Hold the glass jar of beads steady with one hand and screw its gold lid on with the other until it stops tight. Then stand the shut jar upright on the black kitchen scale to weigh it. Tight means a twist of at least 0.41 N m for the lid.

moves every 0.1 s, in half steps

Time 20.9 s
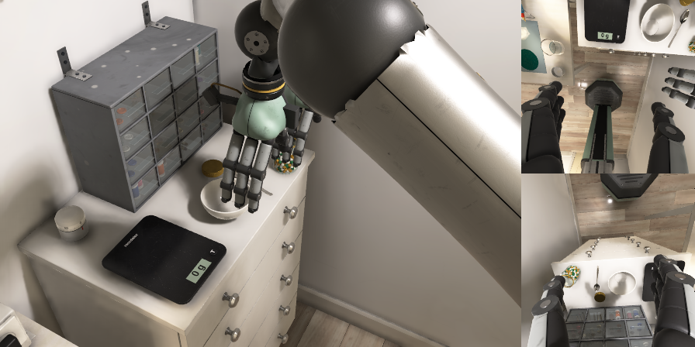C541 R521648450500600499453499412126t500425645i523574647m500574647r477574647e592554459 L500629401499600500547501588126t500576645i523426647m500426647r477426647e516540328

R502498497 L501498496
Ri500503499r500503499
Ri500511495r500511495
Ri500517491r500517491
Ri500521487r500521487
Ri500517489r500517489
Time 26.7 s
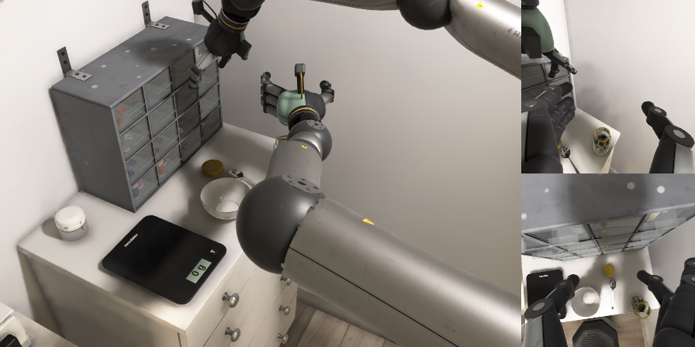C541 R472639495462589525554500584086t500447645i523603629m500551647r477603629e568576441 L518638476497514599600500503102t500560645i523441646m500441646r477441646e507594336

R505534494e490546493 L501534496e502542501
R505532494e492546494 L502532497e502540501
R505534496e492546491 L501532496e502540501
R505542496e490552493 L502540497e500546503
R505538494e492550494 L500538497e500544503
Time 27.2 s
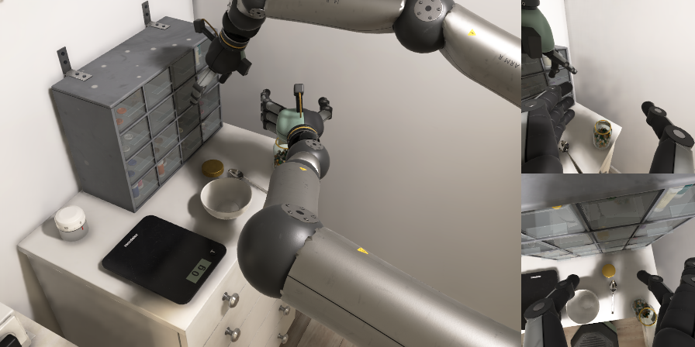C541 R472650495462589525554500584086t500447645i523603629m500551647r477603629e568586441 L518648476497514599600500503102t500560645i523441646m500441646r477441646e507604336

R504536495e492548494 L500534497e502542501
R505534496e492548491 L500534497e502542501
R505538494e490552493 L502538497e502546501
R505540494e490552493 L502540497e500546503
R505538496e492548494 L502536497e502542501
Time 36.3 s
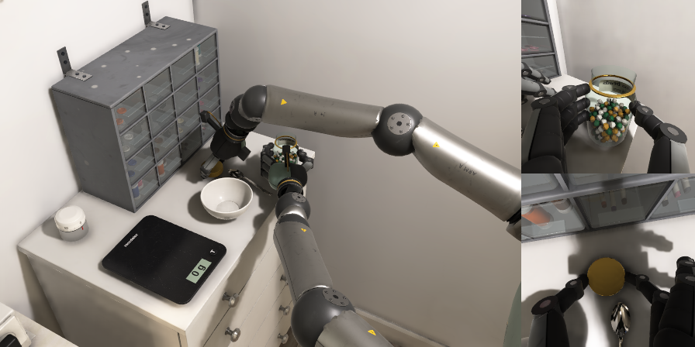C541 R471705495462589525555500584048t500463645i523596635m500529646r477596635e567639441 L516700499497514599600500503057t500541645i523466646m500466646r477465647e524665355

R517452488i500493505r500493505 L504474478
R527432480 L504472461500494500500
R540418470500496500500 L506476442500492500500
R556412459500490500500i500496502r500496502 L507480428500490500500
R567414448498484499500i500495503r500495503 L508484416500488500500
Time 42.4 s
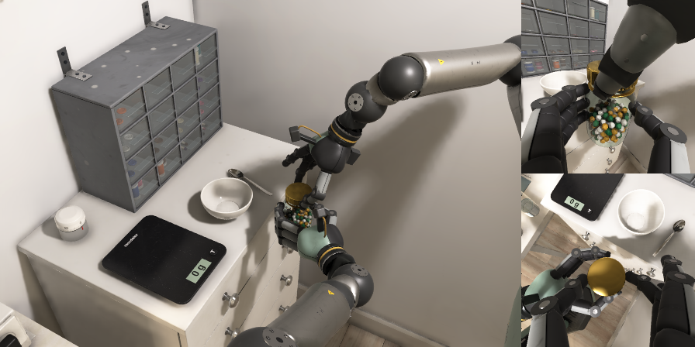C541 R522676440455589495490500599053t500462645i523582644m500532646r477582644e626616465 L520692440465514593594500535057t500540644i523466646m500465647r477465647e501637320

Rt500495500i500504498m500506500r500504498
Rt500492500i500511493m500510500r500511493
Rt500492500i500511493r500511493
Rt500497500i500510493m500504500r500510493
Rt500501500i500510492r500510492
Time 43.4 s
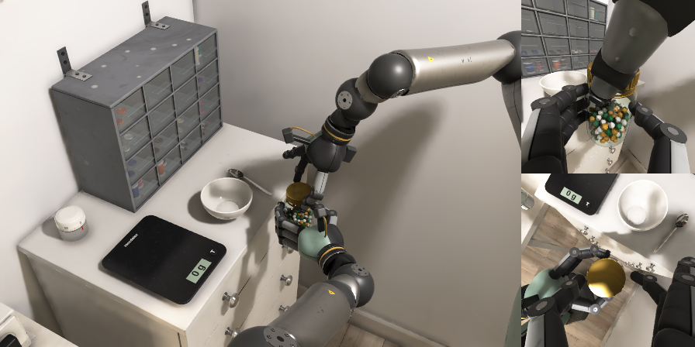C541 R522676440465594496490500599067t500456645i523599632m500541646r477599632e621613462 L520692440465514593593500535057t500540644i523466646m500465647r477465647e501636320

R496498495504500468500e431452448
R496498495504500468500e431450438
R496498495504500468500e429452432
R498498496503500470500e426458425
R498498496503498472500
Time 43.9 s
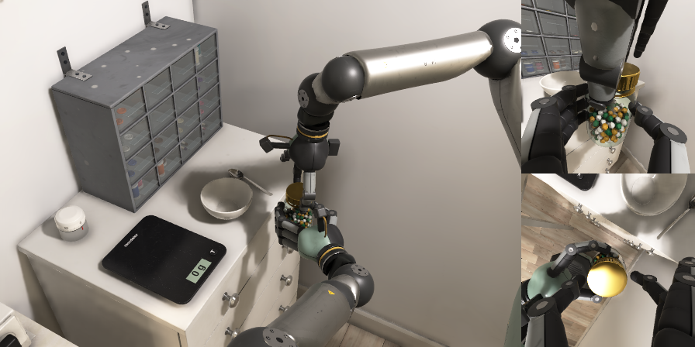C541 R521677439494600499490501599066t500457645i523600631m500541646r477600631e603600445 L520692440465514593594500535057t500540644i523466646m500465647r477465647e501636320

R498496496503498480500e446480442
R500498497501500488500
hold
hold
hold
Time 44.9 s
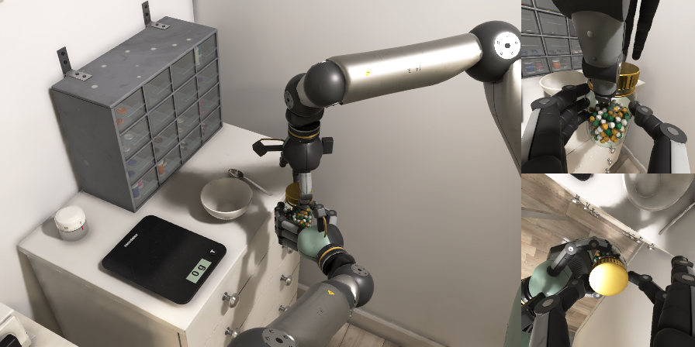C541 R521676439501600499489501599051t500466645i523592638m500535647r477592638e597597438 L520692440465514593594500535057t500540644i523466647m500465647r477465647e501637320

Rt500513499i500485508r500485508
R501498498t500519498i500485508r500485508
Rt500522496i500485507r500485507
Rt500524494i500484506r500484506
Rt500525492i500484505r500484505
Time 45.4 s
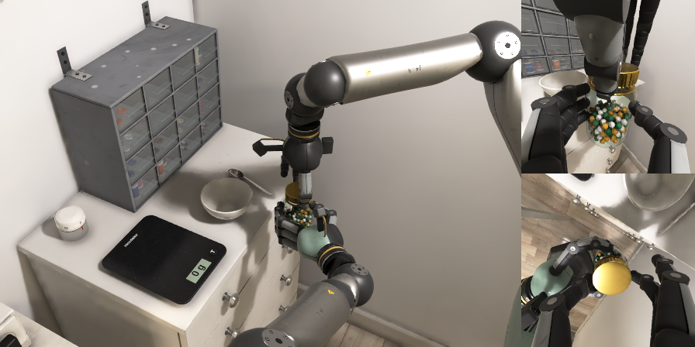C541 R521676439501600499489501599050t500472646i523568649m500539648r477568649e597597438 L520692440465514593594500535057t500540644i523466647m500465647r477465647e501637320

Rt500524491i500484504r500484504
Rt500521491i500484503r500484503
Rt500490500i500506497m500492498r500506497
Rt500480500i500499499m500485498r500499499
Rt500478500i500484501m500486499r500484501
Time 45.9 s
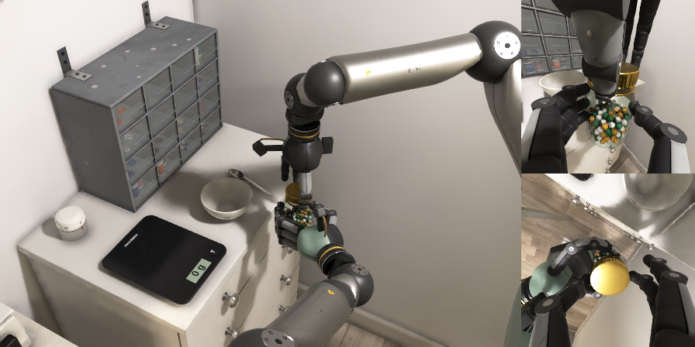C541 R521676439501600499489501599054t500463645i523559651m500535647r477559651e597597438 L520692440465514593594500535057t500540644i523466647m500465647r477465647e501637320

Rt500479498i500484502m500490499r500484502
Rt500496500i500484501m500492499r500484501
Rt500507500i500484500m500491498r500484500
Rt500513501i500486499m500490498r500486499
Ri500489499m500490498r500489499
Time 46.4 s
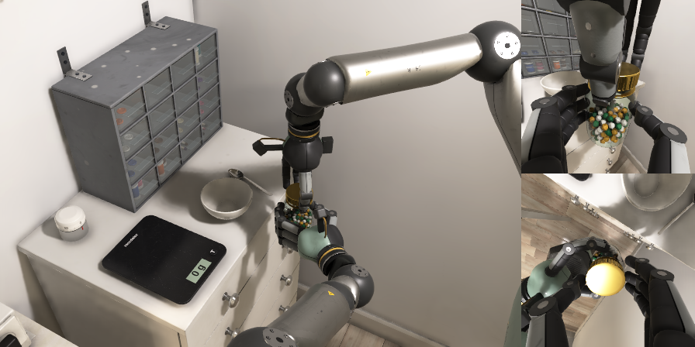C541 R521676439501600500490501599053t500460645i523532652m500530647r477532652e597597438 L520692439465514593593500536057t500540644i523466646m500465647r477465647e501636320

Rt500507500i500493498m500490498r500493498
Rt500508500i500494498m500489498r500494498
Rt500512500i500495498r500495498
Rt500515499i500495498m500488497r500495498
Rt500516499i500495498r500495498
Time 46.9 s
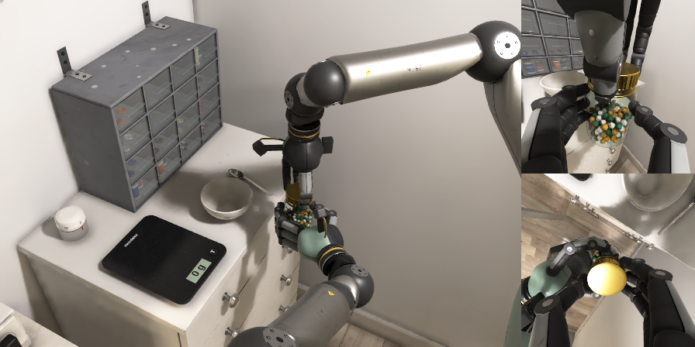C541 R521676439501600499489501599050t500464646i523526649m500532647r477524649e597597438 L520692439465514593593500535057t500540644i523466646m500465647r477465647e501636320

Rt500518497i500493497m500488498r500493497
Rt500521495i500485496m500486498r500487496
Rt500524493r500485496
Rt500526491i500486497r500485495
Rt500527491
Rt500528490
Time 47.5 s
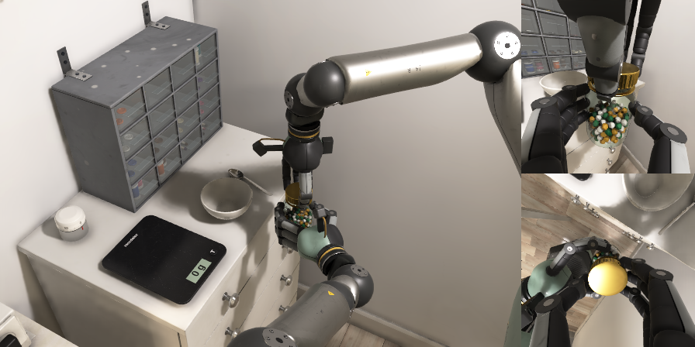C541 R521677439501600499489501599048t500467645i523526649m500533647r477522648e597597438 L520692439465514593594500535057t500540644i523466647m500465647r477465647e501636320

Rt500528490
hold
hold
hold
R502498497500526500500
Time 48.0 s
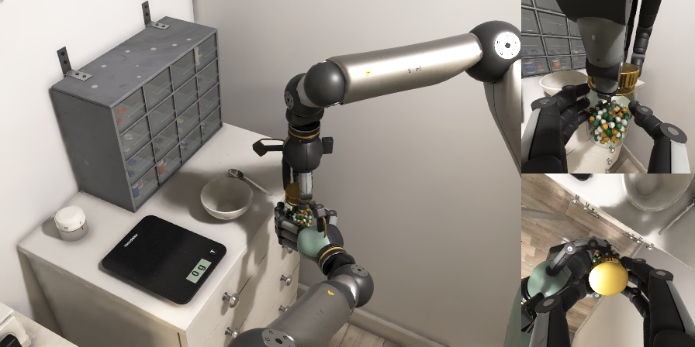C541 R521676439501600500491500600048t500468645i523526650m500534648r477522648e597597438 L520692439465514593594500535057t500540644i523466647m500465647r477465647e501637320

R501498496500552500500e492502497
R501498496501578498500
R501498496503600500500e489508502
R499498494502608501500e494504501
R501498496502610501500e495500496
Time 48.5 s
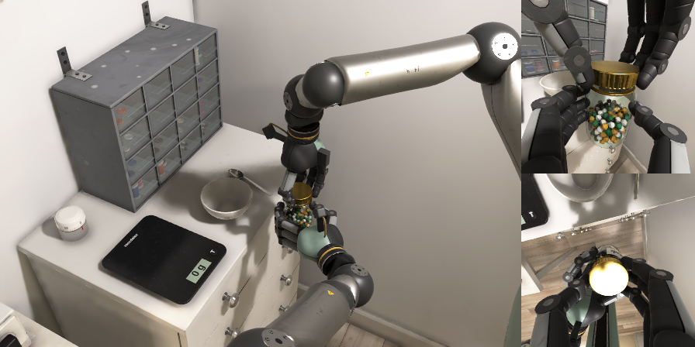C541 R521677439501600500568499573049t500468645i523527650m500534648r477522648e596598438 L520692439465514593594500535057t500540644i523466647m500465647r477465647e501637320

R501498496502610501500e493504500
R498498496502610501500e494502498
R497498498502610501500e493504500
R500498497502610501500e494504501
R500500497500610503500e497502500
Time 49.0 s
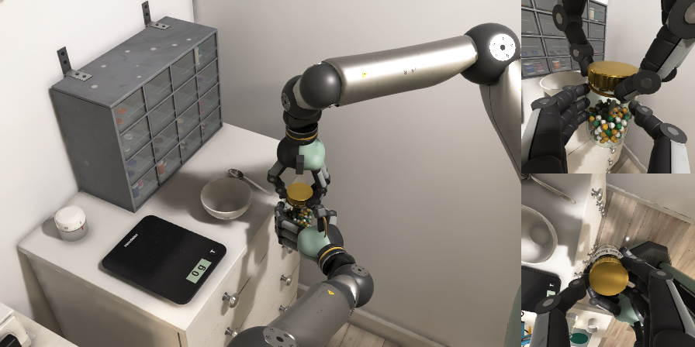C541 R520677438502600500598498480049t500467645i523527650m500534648r477522648e595598438 L520692440465514593594501535057t500540644i523466646m500465647r477465647e501636320

R498498499500610503500e496504502
R498498499502610501500e496504499
R498498499503610502500
R500498500503612502500e498504503 L501498498500500497500
R499498502503612502500e499502502
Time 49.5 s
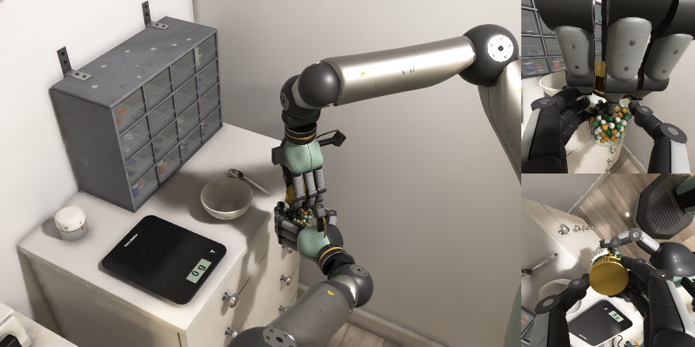C541 R520677439502600499534499406049t500468645i523527650m500534648r477522648e595599438 L520692440465514593594500535057t500540644i523466646m500465647r477465647e501636320

R500498500503610502500e497502500
R500500500503608502500e497502500
R502498501502594501500e497502498 L502498497
R503498500502582501500
R501498498503562500500e497500498
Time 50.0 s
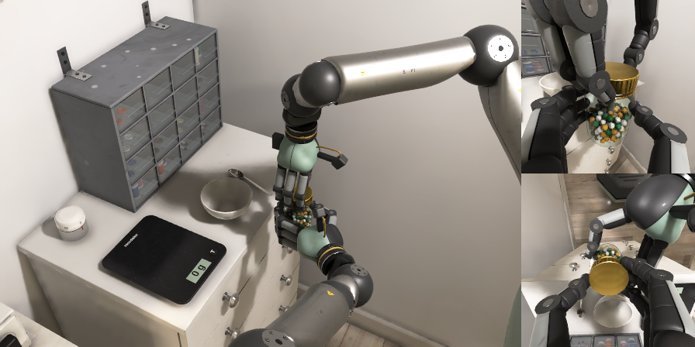C541 R520677439501600499450500414049t500467645i523527650m500534648r477522648e595599439 L520692440465514593594499535057t500540644i523466646m500465647r477465647e501637320

R501498498503548500500
R501498498503542500500e495500496
R501500498502540501500
R501498498503538500500e494502495
R501498498503540500500e494496491
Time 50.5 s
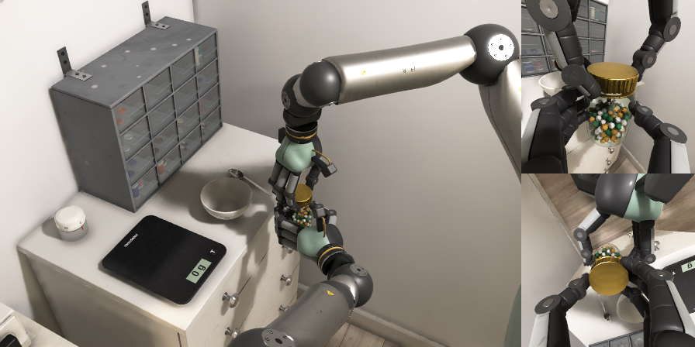C541 R520677440501600499421501439049t500467645i523527650m500534648r477522648e595599439 L520692440465514593594499535057t500540644i523466646m500465647r477465647e501637320

R501498498503540500500
R502498497503540500500
R501500498503540500500
R503500500502540501500e495498494
R503498500500540500500t500503500
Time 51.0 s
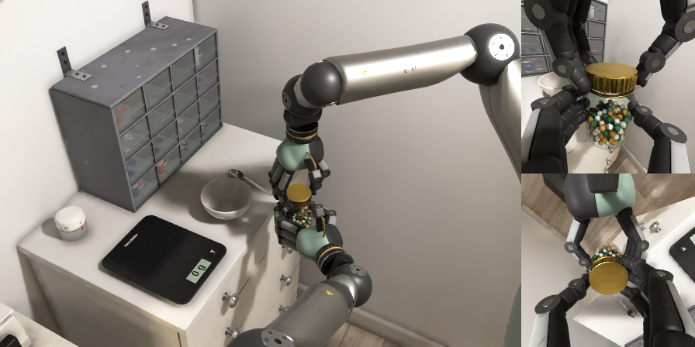C541 R520677440501600499404501471049t500467645i523527650m500534648r477522648e596599439 L520692440466514593594499535055t500538644i523466647m500465647r477465647e500637320

R503498500501540498500t500504500e493498492
R503500500503532500500t500507500r500487496
R503500500503522500500t500514499i499490497m500489498r501491497
R504500501501516498500t500522497i498494498m500490498r502492497
R504498501501516498500t500526495i498495499m500489498r502492497
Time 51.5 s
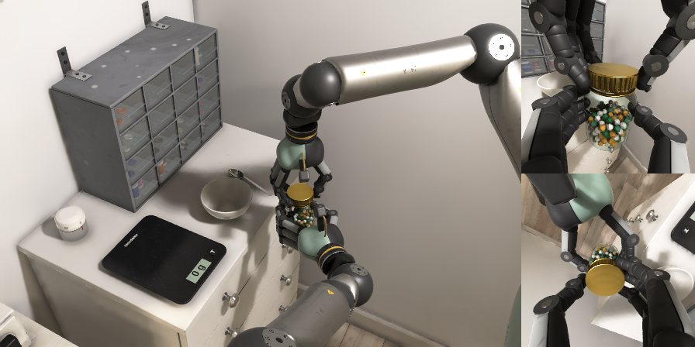C541 R520677439502600499400502492049t500462646i523521648m500529647r477519647e595599439 L520692440466515593594500534055t500539644i523466647m500466647r477466647e501636320

R504498501502516501500
R502498501502516501500
R503500502500516500500t500510497
R502500501501516498500t500514495e493500492
R501498498500498500500t500517494r500488496e494502498 L501498498500500500500
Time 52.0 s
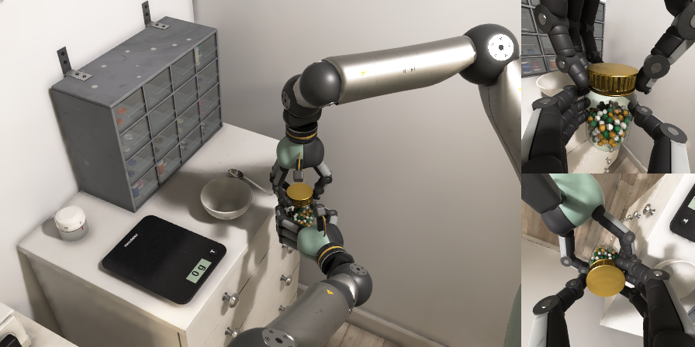C541 R520677439502600499400502503049t500462645i523520648m500529648r477521647e595599439 L520692440467515593594500533055t500539644i523467647m500466647r477466647e501636320

Rt500522494i500496499
Rt500527493m500488498
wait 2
Rt500521495i500496499m500490498r500491498
Rt500508499i500498500m500496500r500496499
Rt500499500i500499500m500499500r500499500
Rt500499500i500499500m500500499
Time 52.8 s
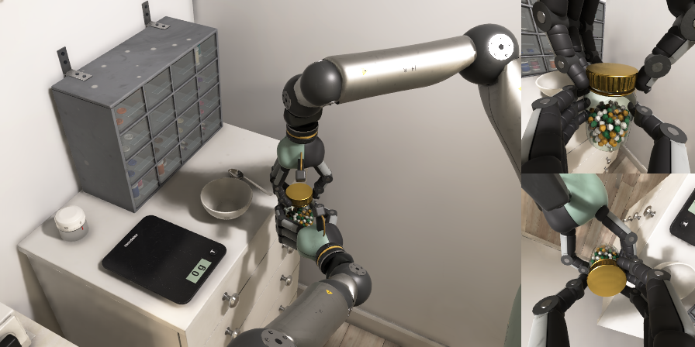C541 R520677439501600499400501499051t500463645i523522649m500532649r477522648e596599440 L520692440467515593594500533055t500539644i523466647m500466647r477466647e500636320

Rt500499500
Rt500499500m500501500
Rt500498500i500517503m500504500r500517504
Rt500494499i500548499m500508499r500553498
Rt500490500i500567488m500510499r500563491
